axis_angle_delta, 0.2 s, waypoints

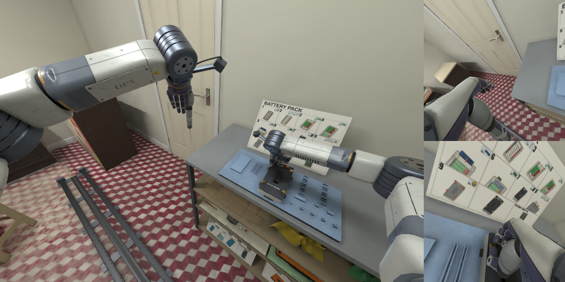R 566 -447 44, 1 1 -100, 37 -93 0, 3, tips 18 33 107, 18 57 107, 6 45 62, -10 43 56, -22 41 51. L 588 -38 341, 0 0 -100, -100 0 0, 96, tips 15 12 123, 21 -106 124, 4 -106 125, -13 -107 122, -28 -104 102. Base. Camera 134 -18 558, 79 -18 -58, -23 -97 0

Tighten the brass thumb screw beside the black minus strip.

right position: 0.0 -0.1 -0.2; rotation: 0.00 0.02 -1.00 30.0; gripper: 0.0; thumb: 0.0 0.3 -0.2; index: 0.1 -0.3 -0.2; middle: 0.0 -0.1 0.2; ring: 0.0 -0.1 0.1; little: 0.0 0.0 0.1
left position: 0.1 -0.1 0.0
base: 0.0 0.0 0.0
